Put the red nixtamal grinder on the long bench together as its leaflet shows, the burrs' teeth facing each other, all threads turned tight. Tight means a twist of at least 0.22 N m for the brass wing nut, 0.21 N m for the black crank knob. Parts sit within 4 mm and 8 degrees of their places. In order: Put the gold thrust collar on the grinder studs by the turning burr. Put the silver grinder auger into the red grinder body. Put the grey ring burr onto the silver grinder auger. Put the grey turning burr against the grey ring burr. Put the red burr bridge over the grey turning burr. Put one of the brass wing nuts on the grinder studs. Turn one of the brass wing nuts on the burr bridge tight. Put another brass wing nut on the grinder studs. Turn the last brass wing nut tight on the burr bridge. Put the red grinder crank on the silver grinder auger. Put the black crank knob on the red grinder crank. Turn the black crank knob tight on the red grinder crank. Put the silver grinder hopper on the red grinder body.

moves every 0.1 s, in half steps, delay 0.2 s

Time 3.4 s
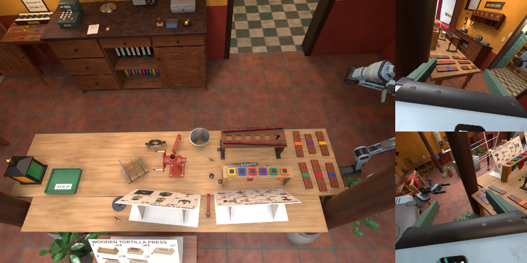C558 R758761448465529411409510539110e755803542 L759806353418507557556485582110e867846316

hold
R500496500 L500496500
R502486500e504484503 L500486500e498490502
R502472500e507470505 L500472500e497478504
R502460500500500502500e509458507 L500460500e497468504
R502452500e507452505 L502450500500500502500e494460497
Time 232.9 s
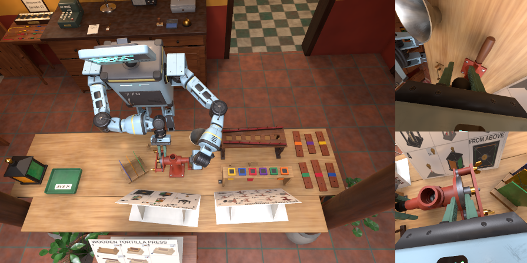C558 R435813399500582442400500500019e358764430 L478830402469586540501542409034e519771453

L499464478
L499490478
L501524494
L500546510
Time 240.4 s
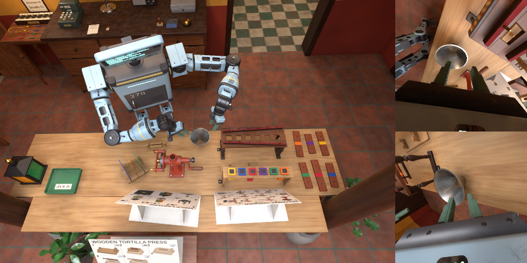C558 R468829444555583507417555489030e364794422 L510810449473595485532494405046e543759532

hold
hold
hold
R508514499
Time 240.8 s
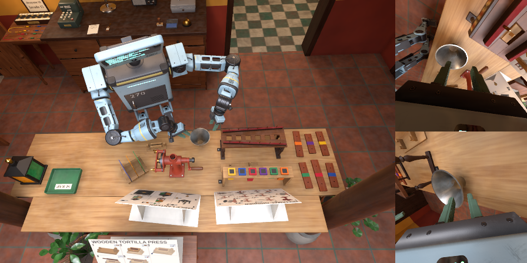C558 R469831444555583507417555489030e364795423 L510810449473595485532494405046e543759532

R514530500
R518538503502500500500
R520538503
R522536503
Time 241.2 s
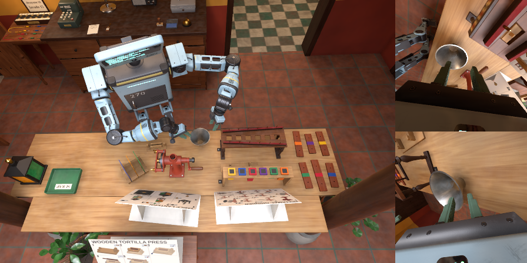C558 R471835444555583507417555489030e365796424 L510810449473595485532494405046e543759532

R522532503
R518528503
R512522502
R508510501
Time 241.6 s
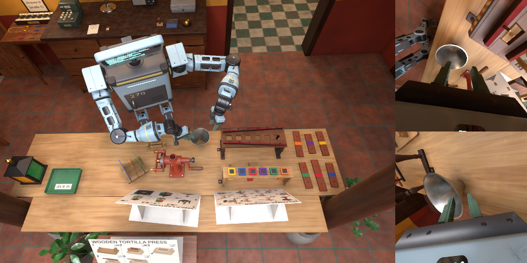C558 R475843444554583508417555490030e369799428 L510810449473595485532494405046e543759532

R502504500
hold
R498500500500500500470
hold
R500500500
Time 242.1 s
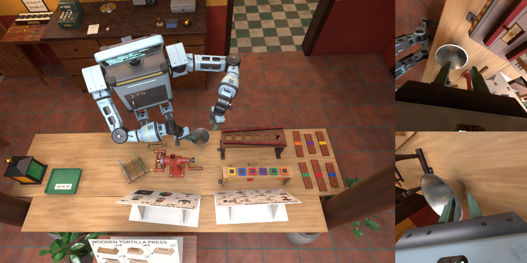C558 R477845445555583508417555490030e370800429 L510810449473595485532494405046e543759532

hold
hold
hold
hold
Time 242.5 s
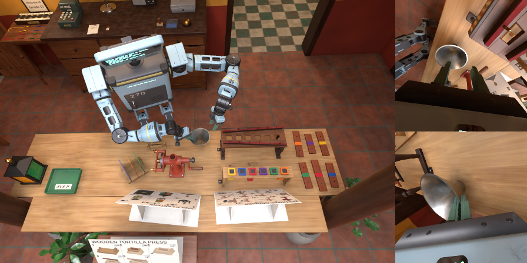C558 R477845445555583508417555490003e370800429 L510810449473595485532494405046e543759532

hold
R502480500
R500456500
R498432498e503468478
R493418493500504500500
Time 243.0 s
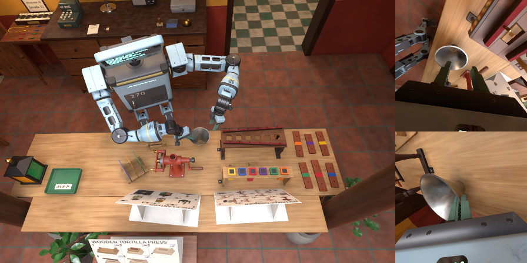C558 R477843445554584508417555490003e371800429 L510810449473595485532494405046e543759532

R481412477500510500500
R469416461500516500500
R459422449500520498500
R454426444500524498500
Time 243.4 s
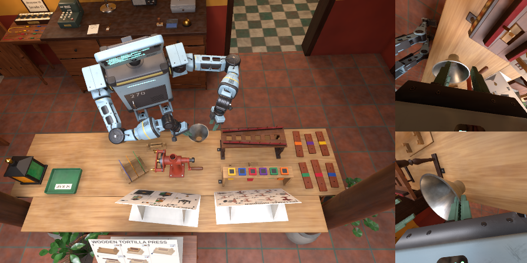C558 R474825441554584504416555494003e370793424 L511810449473595485532494405046e543759532

R452428440500526500500
R452430440500526500500
R452430440498524500500e464462472
R450430440498524500500e463460474
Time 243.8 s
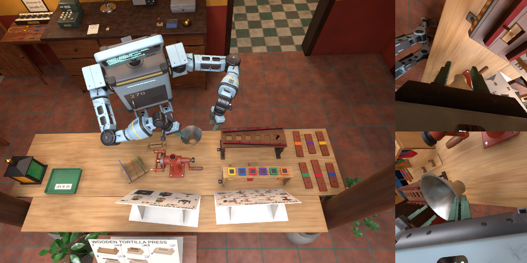C558 R464809429555583495417555509003e363787418 L510810449473595485532494405046e543759532

R450430440500526500500e467462477
R450430440500526500500
R450430440500524500500
R450430442500524500500
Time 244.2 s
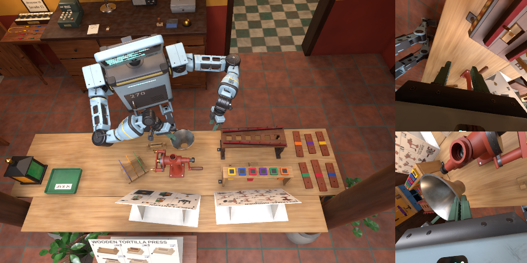C558 R453794417553584484420555524003e355779412 L510810449473595485532494405046e543759532

R453442446500524500500
R461460452498520500500
R475496468498514500500
R487528482
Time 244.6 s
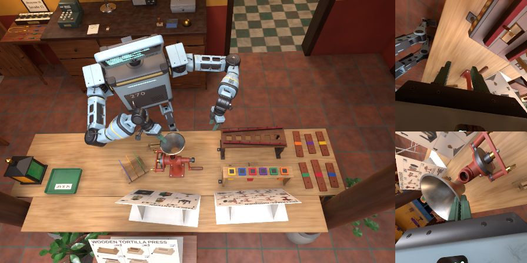C558 R443781405549584475425555538003e349771409 L510810449473595485532494405046e543759532

R495536493500502498500
R498528498
R500516500
R502508500
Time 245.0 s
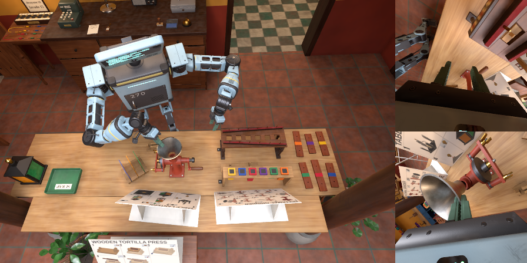C558 R440786401548583473428555541003e345773409 L510810449473595485532494405046e543759532

hold
hold
hold
R500502502500500500500
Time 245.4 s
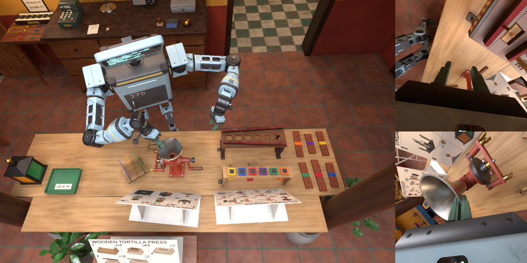C558 R440787401548583473428555541003e344774410 L510810449473595485532494405046e543759532

R500506500504502503500
R502510500
R502510500502500502500
R500510500
R500510500
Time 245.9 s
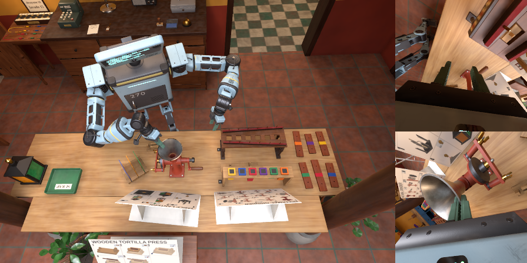C558 R440789401547584474427554543003e345775410 L510810449473595485532494405046e543759532

R500510500
R500510500
R500510500
R500510500
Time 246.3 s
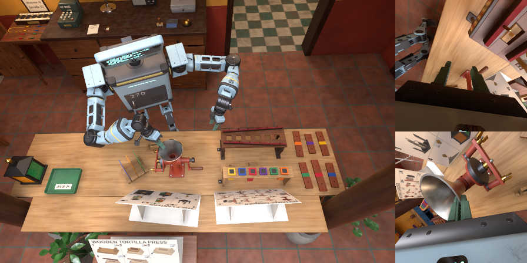C558 R441791401546585474427553543003e345776410 L510810449473595485532494405046e543759532

R500510500
R500510500
R500510500
R500510500
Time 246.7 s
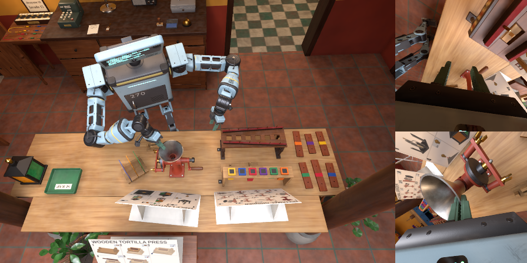C558 R441794401546585474427553543003e344777410 L510810449473595485532494405046e543759532

R500508500
hold
hold
R500500498
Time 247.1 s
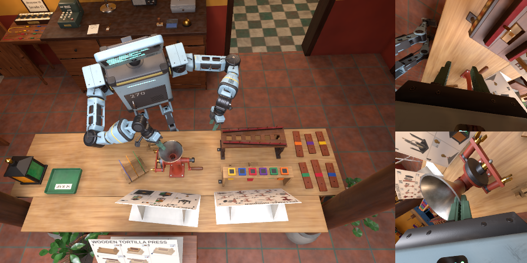C558 R440795401547584474427554542003e344778411 L510810449473595485532494405046e543759532

hold
hold
hold
hold
hold
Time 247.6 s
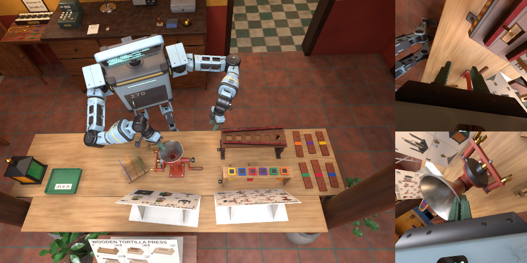C558 R440794401546585474427553543003e344778411 L510810449473595485532494405046e543759532

R500502500500502500525
hold
hold
hold
hold
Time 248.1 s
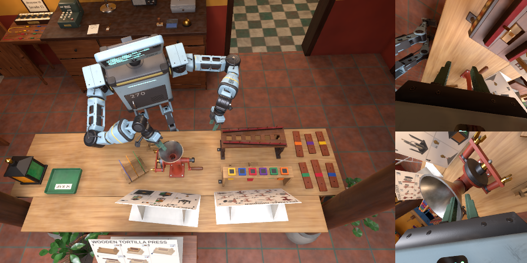C558 R440795401546585474427553543027e344778411 L510810449473595485532494405046e543759532

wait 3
R489480506
R480462511500498500500
R472448514
R467446517
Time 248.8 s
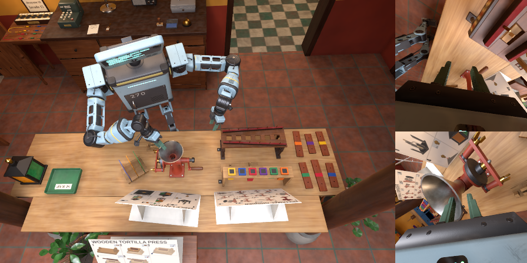C558 R439792402547585474427553543028e344777411 L510810449473595485532494405046e543759532

R455440530
R445442542
R440452550
R442466552e462468496
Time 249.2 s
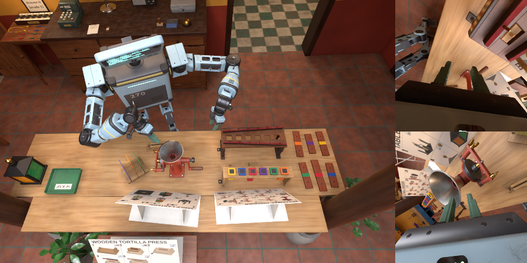C558 R431780407547584474427553543028e340772409 L510810449473595485532494405046e543759532

R454478540e460460496
R470486526e472470498
R486496514
hold
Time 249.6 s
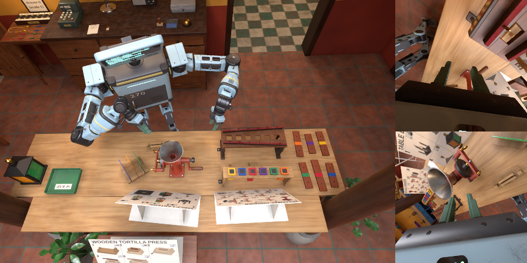C558 R420772417547584474427554542028e332765408 L510810449473595485532494405046e543758532

hold
hold
hold
hold
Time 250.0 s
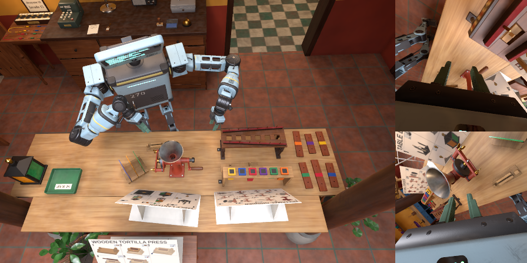C558 R419772418547585474427553543028e331764408 L510810449473595485532494405046e543759532

hold
hold
hold
hold
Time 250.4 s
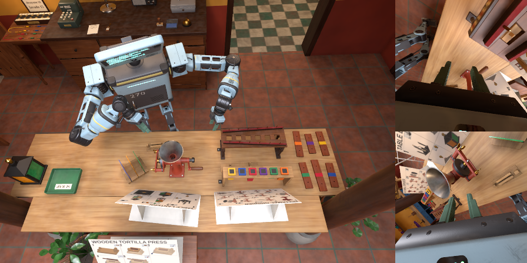C558 R419772418547585474427553543028e331764408 L510810449473595485532494405046e543759532

hold
hold
hold
hold
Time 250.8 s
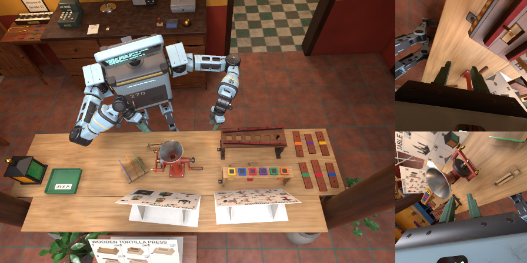C558 R419772418547585474427553543028e331764408 L510810449473595485532494405046e543759532

done
